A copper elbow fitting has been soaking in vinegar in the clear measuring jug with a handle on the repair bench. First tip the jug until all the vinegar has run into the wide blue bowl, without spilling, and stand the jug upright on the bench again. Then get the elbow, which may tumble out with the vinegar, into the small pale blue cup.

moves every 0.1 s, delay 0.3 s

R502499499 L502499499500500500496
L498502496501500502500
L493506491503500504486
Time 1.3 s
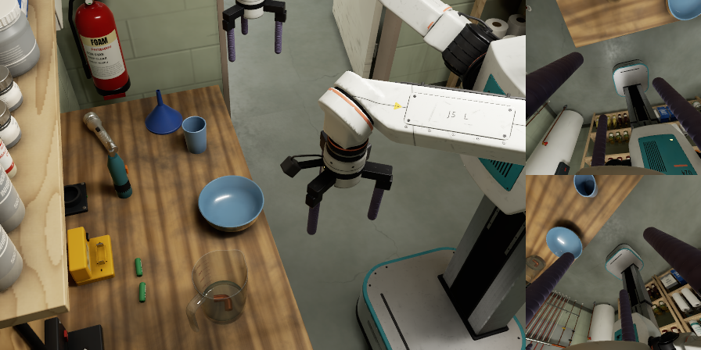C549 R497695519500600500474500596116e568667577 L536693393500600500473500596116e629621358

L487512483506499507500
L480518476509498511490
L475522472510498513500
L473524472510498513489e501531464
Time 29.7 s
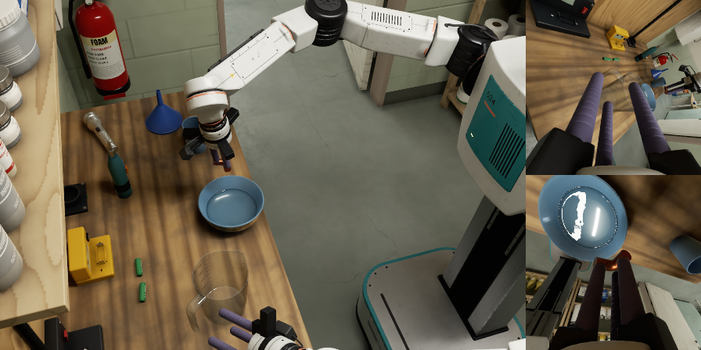C549 R478747477507599515400507506022e544681537 L483735357429543556500421561046e623679320

R477496551510493508500
R477498550510494508500
R478501548509494508500
R481505542508494507500
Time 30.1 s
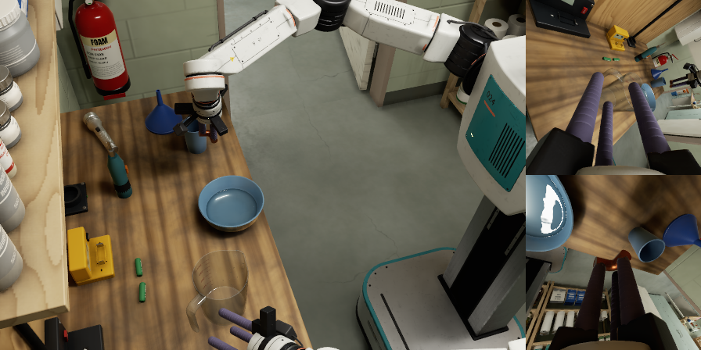C549 R467744500494595529400495495022e547677545 L483735357429543556500421561046e623679320

R485509534506496505500
R490510522504498503500
R495508512
R499504505
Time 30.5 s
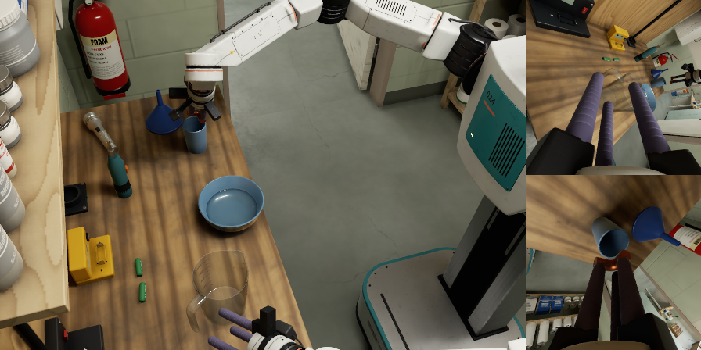C549 R459746518482590539402487486022e549678552 L483735357429543556500421561046e623679320

hold
hold
hold
hold
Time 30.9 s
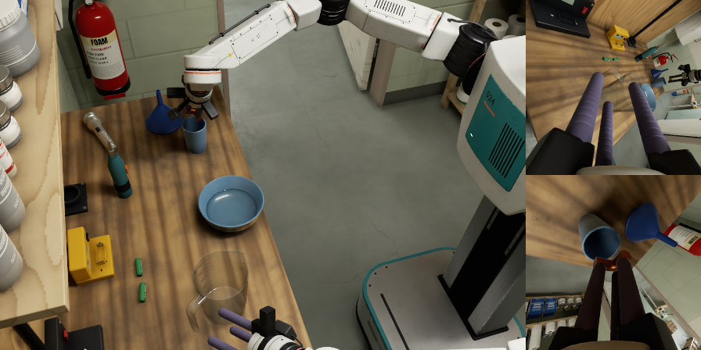C549 R457749522481590540402486485022e549679553 L483735357429543556500421561046e623679320

hold
hold
R502499499
hold
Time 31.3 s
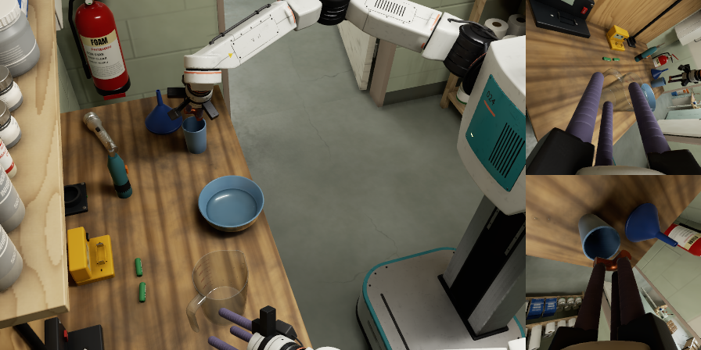C549 R457749521481590540402486485022e549679553 L483735357429543556500421561046e623679320

hold
hold
R501502501
R500506501
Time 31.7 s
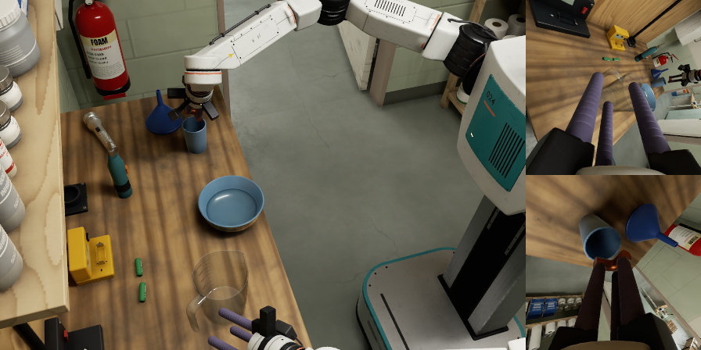C549 R457749521481590540402486485022e549679553 L483735357429543556500421561046e623679320

R500510501
R501511500
R501508501
R501505501
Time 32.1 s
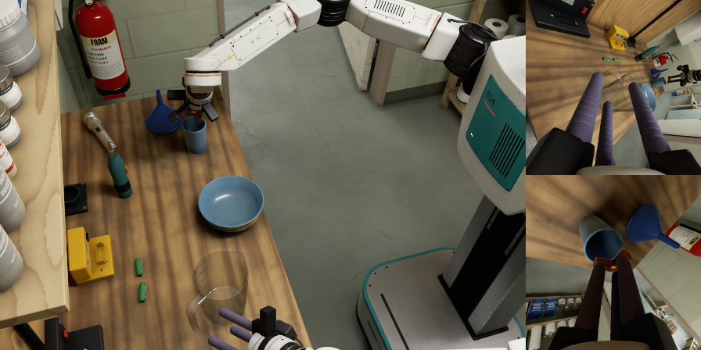C549 R457752521481590540402486485022e549681553 L483735357429543556500421561046e623679320

hold
R502500500500499500510
R501499500500499500508
hold
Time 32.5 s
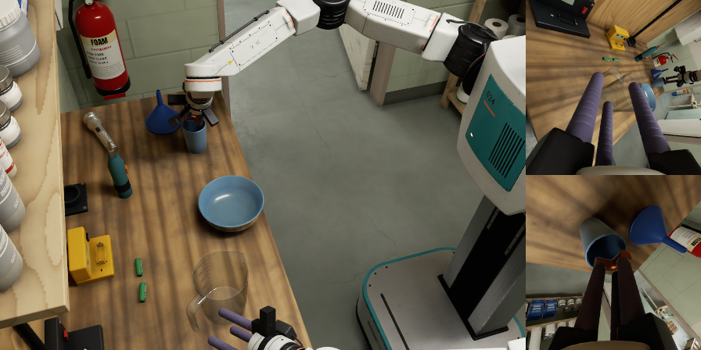C549 R457755521481590540402486485022e549682553 L483735357429543556500421561046e623679320

hold
R502499501
hold
hold
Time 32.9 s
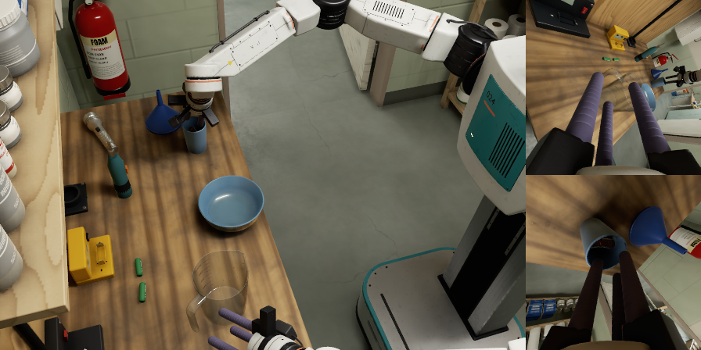C549 R457755521481590540402486484030e549682553 L483735357429543556500421561046e623679320

hold
R501493500
R502486500
R505476500
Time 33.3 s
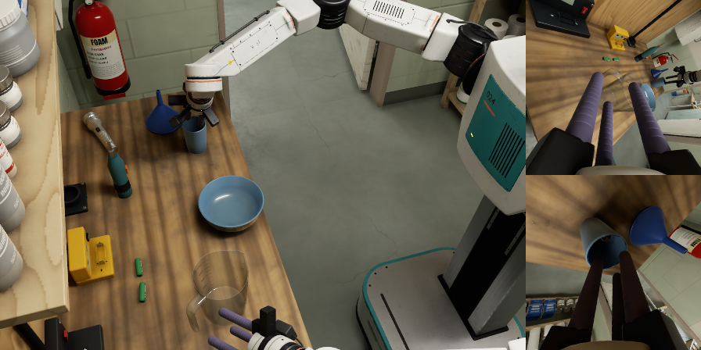C549 R457755521481590540402486484030e549682553 L483735357429543556500421561046e623679320

R509468501500500500514
R516462501
R523462500500501500533
R530467501
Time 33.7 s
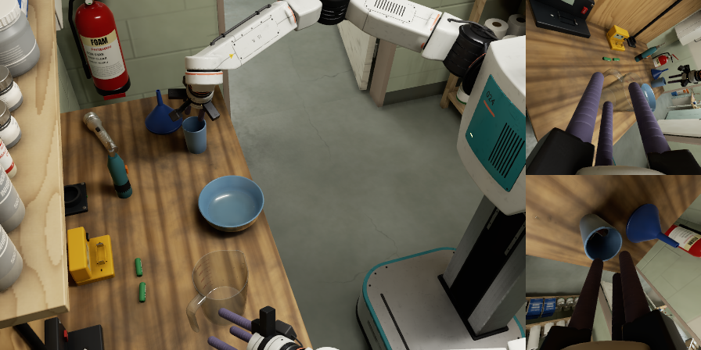C549 R458745521481590540402486484031e550677554 L483735357429543556500421561046e623679320

R533474501500500500509
R529482501
R522489501
R512495501
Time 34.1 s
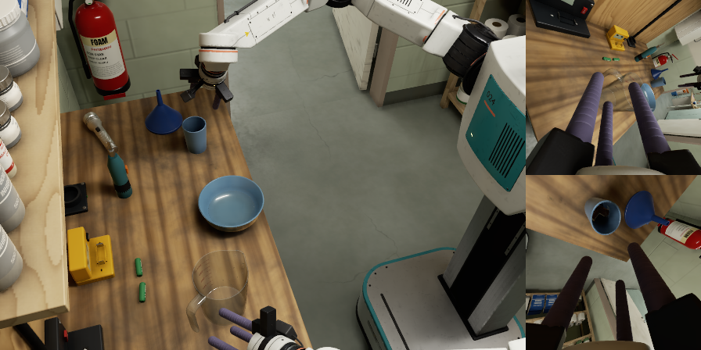C549 R470731521480589540402485484070e557669562 L483735357429543556500421561046e623679320

hold
hold
R501499500
hold
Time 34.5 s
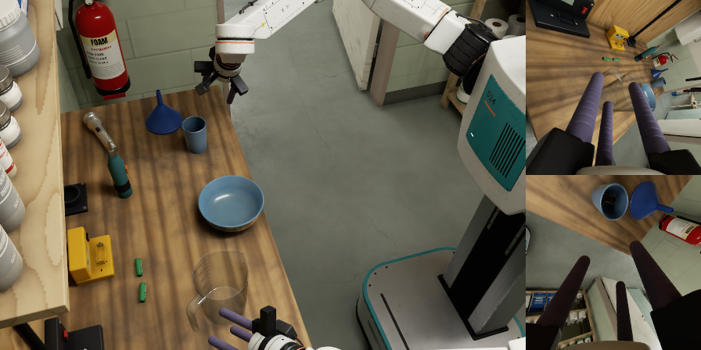C549 R476728521480590540402485484070e559667565 L483735357429543556500421561046e623679320

hold
hold
hold
hold
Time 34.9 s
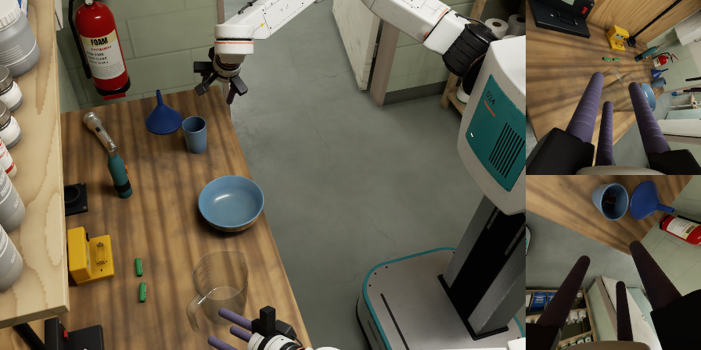C549 R476728521480590540402486484070e559667565 L483735357429543556500421561046e623679320

hold
hold
hold
hold
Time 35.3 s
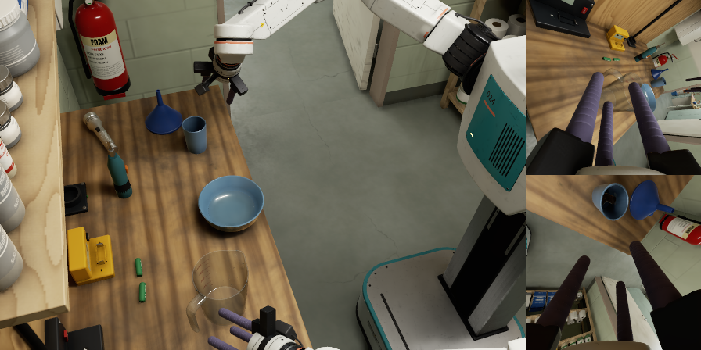C549 R476728521480590540402486484070e559667565 L483735357429543556500421561046e623679320

hold
hold
hold
hold
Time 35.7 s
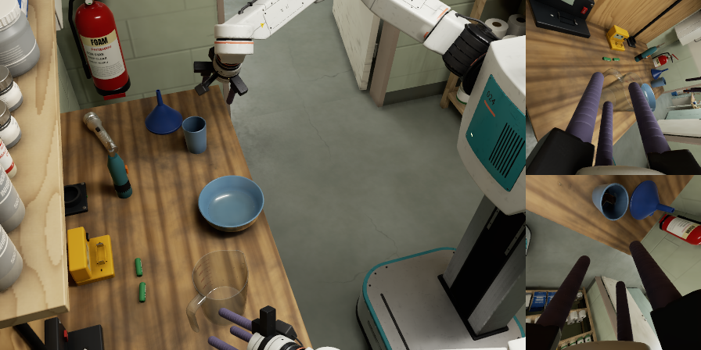C549 R476728521480590540402486484070e559667565 L483735357429543556500421561046e623679320

hold
hold
hold
hold
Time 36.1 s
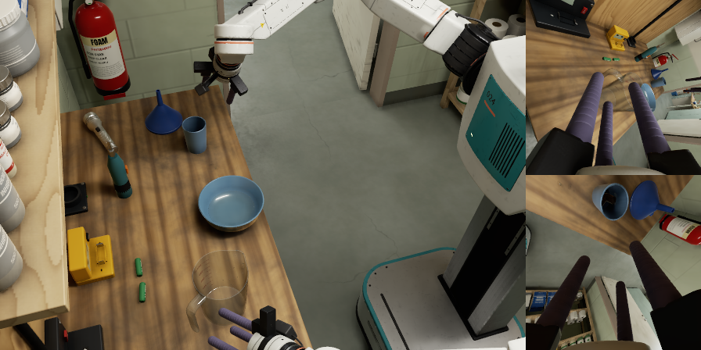C549 R476728521480590540402486484070e559667565 L483735357429543556500421561046e623679320

done
